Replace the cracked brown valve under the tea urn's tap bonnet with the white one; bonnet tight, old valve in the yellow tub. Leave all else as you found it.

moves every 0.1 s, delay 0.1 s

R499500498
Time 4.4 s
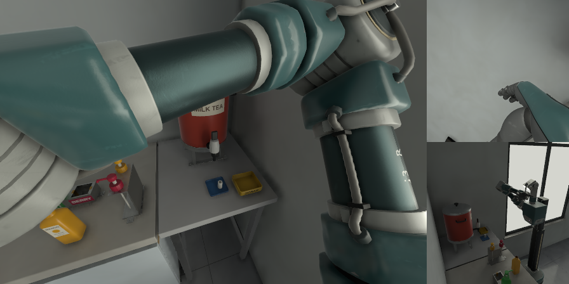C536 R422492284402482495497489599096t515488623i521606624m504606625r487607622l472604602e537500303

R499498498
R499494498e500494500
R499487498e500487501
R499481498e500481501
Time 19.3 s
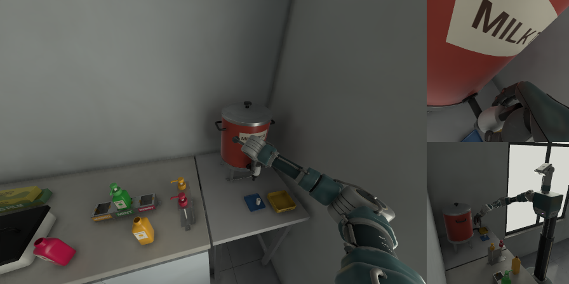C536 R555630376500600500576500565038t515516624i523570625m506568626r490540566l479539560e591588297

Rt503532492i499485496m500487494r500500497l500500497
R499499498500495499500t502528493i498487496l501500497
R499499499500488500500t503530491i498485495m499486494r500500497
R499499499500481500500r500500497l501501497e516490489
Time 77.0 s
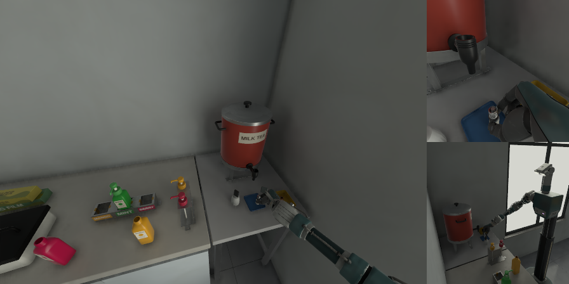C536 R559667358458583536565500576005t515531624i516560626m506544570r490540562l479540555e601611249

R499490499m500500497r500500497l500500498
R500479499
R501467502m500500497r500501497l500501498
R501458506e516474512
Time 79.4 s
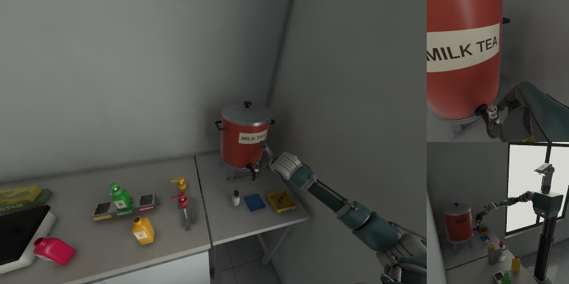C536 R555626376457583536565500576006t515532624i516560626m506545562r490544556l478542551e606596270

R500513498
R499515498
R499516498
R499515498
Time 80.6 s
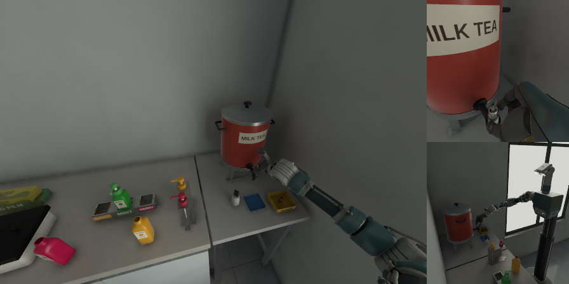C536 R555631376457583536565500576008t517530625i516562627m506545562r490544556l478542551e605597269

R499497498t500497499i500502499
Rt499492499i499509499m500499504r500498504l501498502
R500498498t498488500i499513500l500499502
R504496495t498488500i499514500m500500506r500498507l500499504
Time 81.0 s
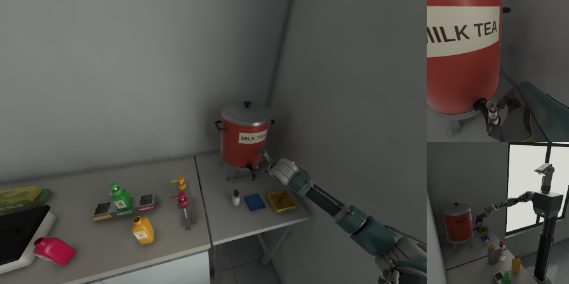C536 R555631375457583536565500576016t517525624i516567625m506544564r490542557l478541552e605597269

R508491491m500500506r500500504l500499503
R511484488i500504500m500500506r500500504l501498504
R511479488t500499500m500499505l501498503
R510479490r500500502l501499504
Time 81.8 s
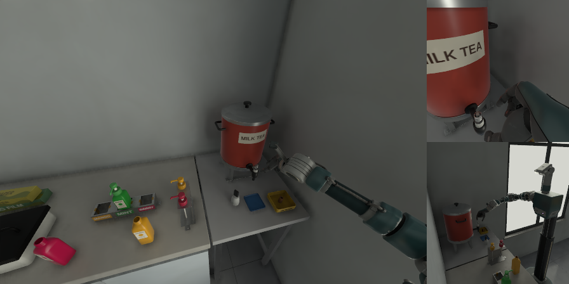C536 R562620370457583536565500576031t515515624i515579626m506544574r490541565l478539559e613584264

Rr500499501
hold
Rt500497501i501504501m500500505
Rt500489501i503513501m499505522
Rt500480500i505518500m499528544
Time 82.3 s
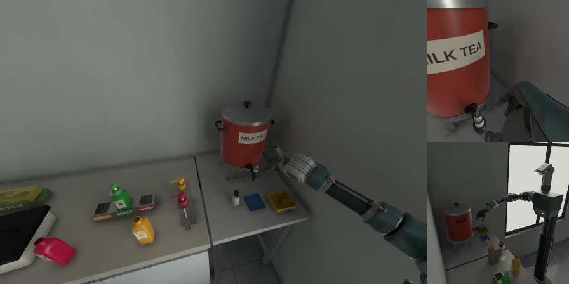C536 R562620370457583536565500576034t515514625i516581626m506544577r490540566l479539560e613584264

Rt500477498i506522498m500554544
Rt500482498i506515498m500552528
Rm502538508
Rt500497499i502502499m501517500
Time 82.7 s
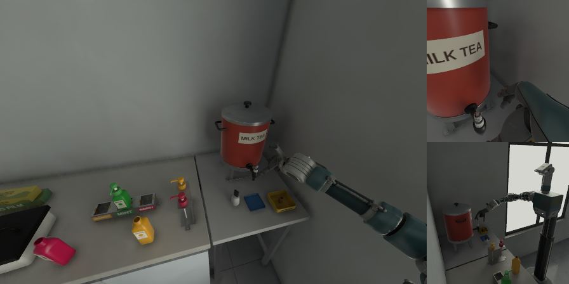C536 R562620370457583536565500576096t515489623i523605625m505595626r490540566l479539560e613584264

hold
R498500497t500505502i500497501m500497500
R497502489500496498500t500510501i500494500m500489500
R494505481500492495500t500515501i500490500m500488500e509482490
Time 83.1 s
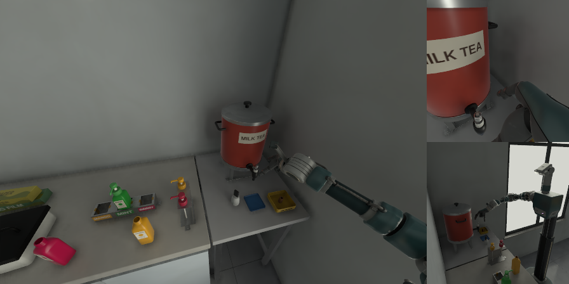C536 R561620369457583536564500577096t515490624i523601626m506603625r490540566l479539560e614583263

R489509475499487493500t500513500m500488500
R485513475499485491500t500511500i500491499m500488500
R481516481499484490500t500505500i500491500m500494500
R478517487498483490500t500505500i500496500m500495500
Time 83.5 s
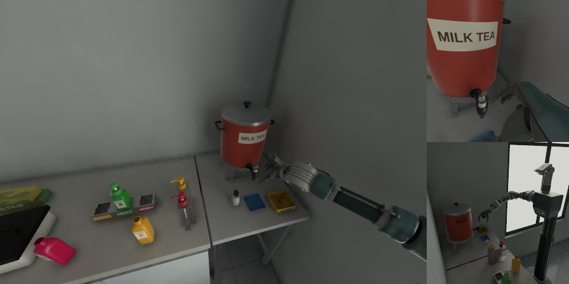C536 R557626359461588527548494588067t515506624i523589625m506587625r490540566l479539560e616577261

R476517493498483491500t500502500m500499500
R475517497499483491500t500507500i500499500m500497500r500500499l500500499
R475517500499483491500t500501500r499500500l501500500
R475516502499484490500t500505500i500498500m500497500
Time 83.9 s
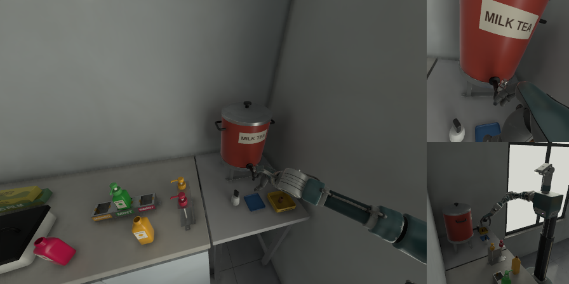C536 R547633357469594515523492597059t515511624i523586626m506584625r490540566l478539559e613583265

R475515503499484490500t500498500i500498500m500499500
R477515504499483490500
R480513505499483491500t500498500
R481512505499484491500
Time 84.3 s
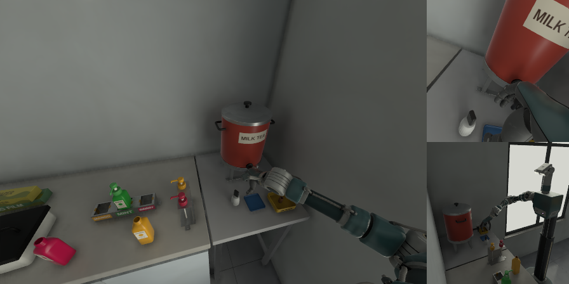C536 R538641358481598507497492600057t515511624i523584626m506583625r490540566l479539560e606593272

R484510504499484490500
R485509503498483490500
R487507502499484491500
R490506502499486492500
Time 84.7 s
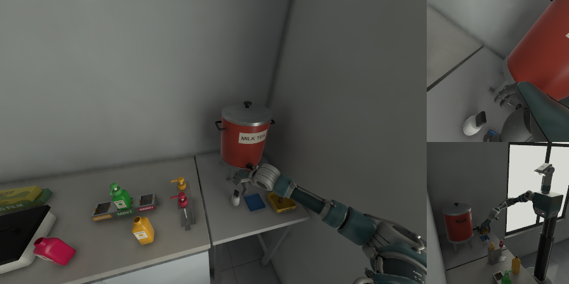C536 R532645360494600501471497596058t515511624i523583626m506583625r490540566l479539560e600596279

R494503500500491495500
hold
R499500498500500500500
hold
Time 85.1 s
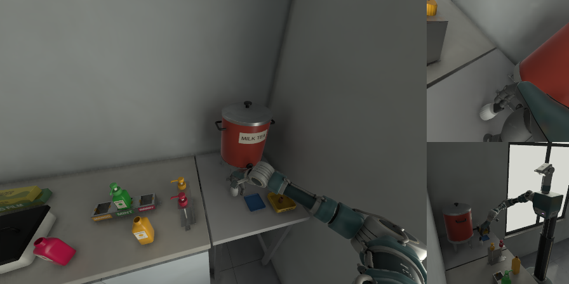C536 R530647361500600500461500592058t515511624i523583626m506583625r490540566l479539560e599597281

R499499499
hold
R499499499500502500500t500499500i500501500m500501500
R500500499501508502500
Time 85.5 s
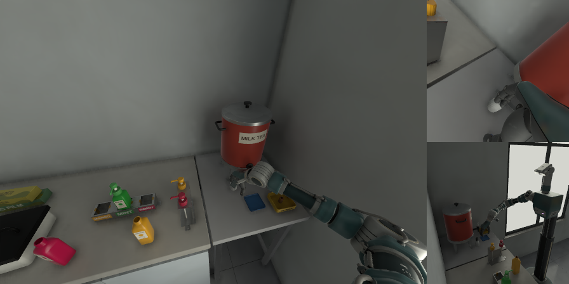C536 R530647361500600500462500592058t515511624i523583626m506583625r490540566l479539560e599597281

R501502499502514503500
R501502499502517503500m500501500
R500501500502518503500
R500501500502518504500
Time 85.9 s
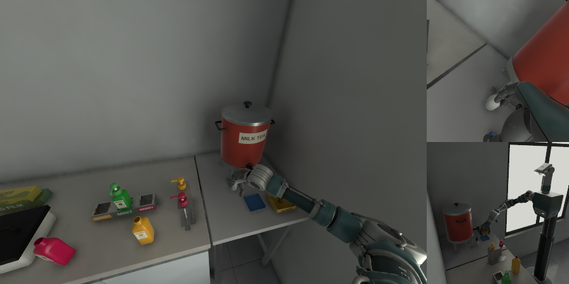C536 R530648361496600503482497598059t515510624i523584626m506584625r490540566l479539560e597601279

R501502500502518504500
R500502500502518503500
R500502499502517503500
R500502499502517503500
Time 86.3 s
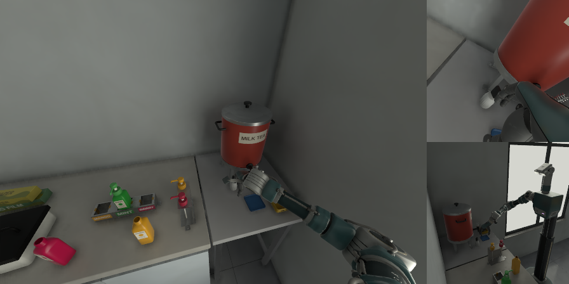C536 R530649362491599507509494599059t515510624i523584626m506584625r490540566l479539560e594607277

R500502499502518503500
R500503500502518503500
R500503500502517503500e488511500
R501503500502517503500
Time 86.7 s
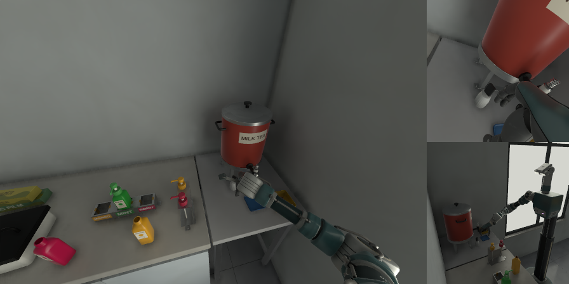C536 R531650363489599513536492593059t515510624i523584626m506584625r490540566l479539560e588613277

R501503500502518503500
R500503500502518504500
R500504501502518504500
R501505502501518503500
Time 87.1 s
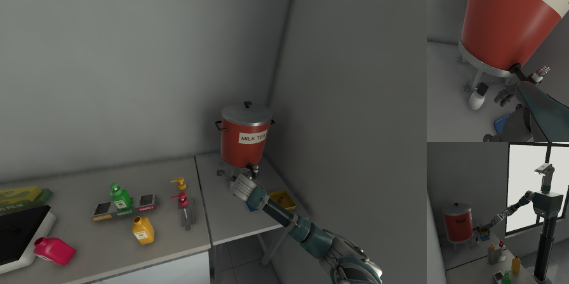C536 R531652363487597519559492580059t515510624i523584626m506584625r490540566l479539560e581619276

R500505502501517503500
R500506502502517503500e484508503
R501507502502518503500
R501507503502518503500
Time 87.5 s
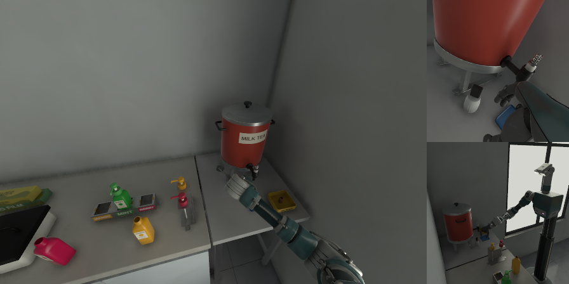C536 R532654365488596525579494561059t515510624i523584626m506584625r490540566l479539560e574623278

R501508504502517503500
R501509505502517503500
R501510505502517503500
R502511505502517503500
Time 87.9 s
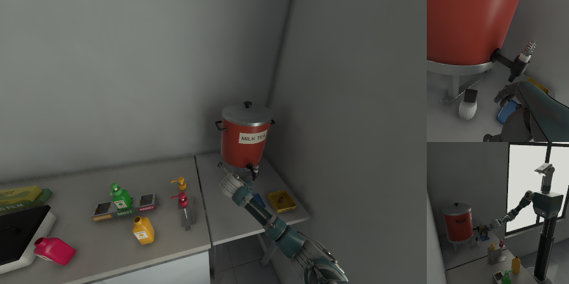C536 R533658368490595530592497538059t515510624i523584626m506584625r490540566l479539560e565627279

R502509505502515503500
R500505503501508502500
R499501500
hold
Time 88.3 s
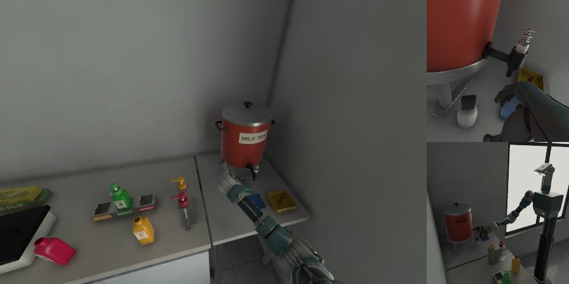C536 R534662370492594533597500522059t515510624i523584626m506584625r490540566l479539560e560628280

hold
R498505506
R496511513e492497510
R494515518500501500500e489496513
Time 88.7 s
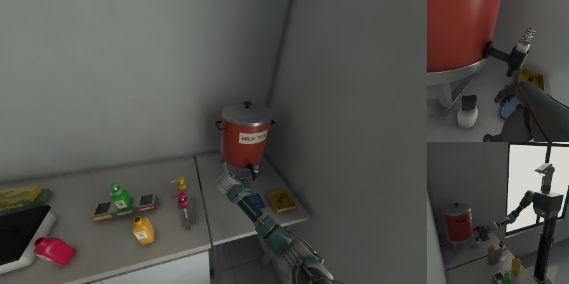C536 R534663372492594533597500522059t515510624i523584626m506584625r490540566l479539560e558628282

R494515518
R495511515
R496506511t500503500i500498500m500497500
R496504510t500505500i500496500m500495500
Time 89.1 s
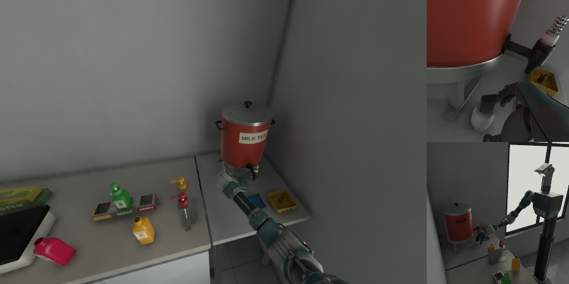C536 R532669379493594533598500521059t515510624i523584626m506584625r490540566l479539560e553626286

R497503509i500496500m500495500
R498501505t500504500i500495500m500495500
Rt500504500i500495500m500495500
Rt500504500i500495500m500495500
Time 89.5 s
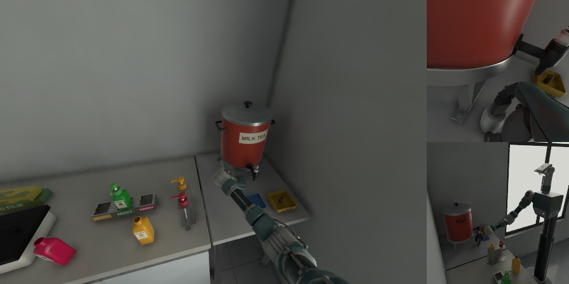C536 R531671383492594533598500522049t515515624i523579626m506578625r490540566l479539560e551625288

Rt500504500i500495500m500495500
Rt500504500i500495500m500495500
Rt500504500i500495500m500495500
Rt500504500i500494500m500495500
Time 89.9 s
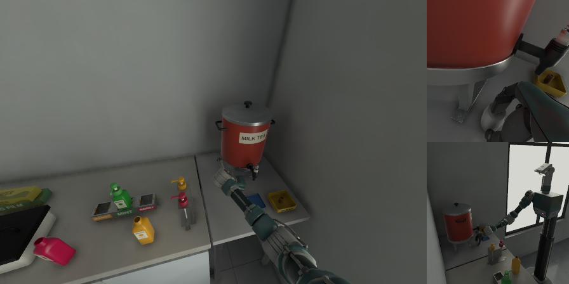C536 R531670383492594533598500522039t515519625i523573626m506572625r490540566l479539560e551625288

Rt500499500i501500500m500498500
Rt500509499i500496499m500497499r500500499l500501499
Rt501518496i499492498m500494497r500500497l500500498
R500498498t501522495i499490498m500492497l501500497
R501492495500499500500t501516496i499492498m500494498r500500497l501500497
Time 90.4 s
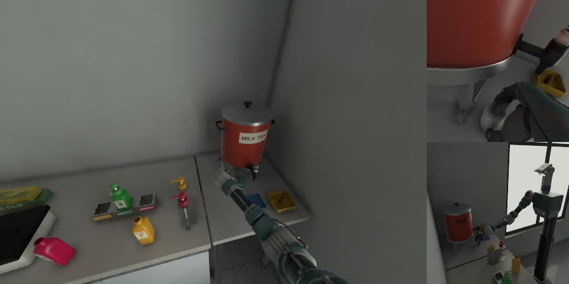C536 R531670383492594533598500522035t515521624i524572626m506570625r490540564l479539558e551625288

R502483491500497500500t501516496i499490498m500492498r500500497
R503471490501493500500l500500497
R504462492501489500500r500500497l500500498e525494498
R504455492500486500500t502518497l500501498
